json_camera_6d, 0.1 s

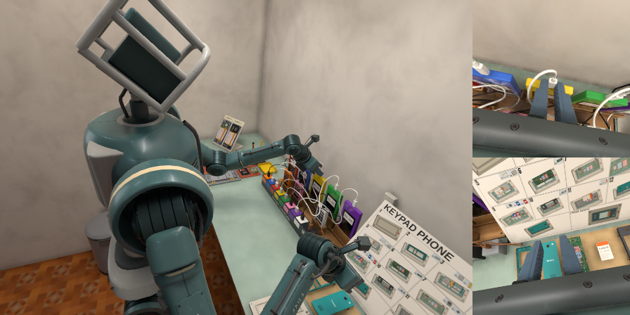R 304 306 664, 65 52 56, 32 48 -82, 26. L 340 60 1054, 65 51 57, 33 48 -81, 11. Base. Camera 1584, 3 -86 -51
{"right": {"position": [0.304, 0.306, 0.664], "rotation": [0.692, -0.707, -0.144, 0.318, 0.478, -0.819], "gripper": 0.026}, "left": {"position": [0.340, 0.060, 1.054], "rotation": [0.687, -0.711, -0.146, 0.328, 0.484, -0.811], "gripper": 0.011}, "base": [0.000, 0.000, 0.000]}

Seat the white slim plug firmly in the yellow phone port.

{"right": {"position": [0.304, 0.306, 0.664], "rotation": [0.692, -0.707, -0.144, 0.318, 0.478, -0.819], "gripper": 0.026}, "left": {"position": [0.337, 0.071, 1.061], "rotation": [0.713, -0.687, -0.136, 0.327, 0.499, -0.802], "gripper": 0.000}, "base": [0.000, 0.000, 0.000]}
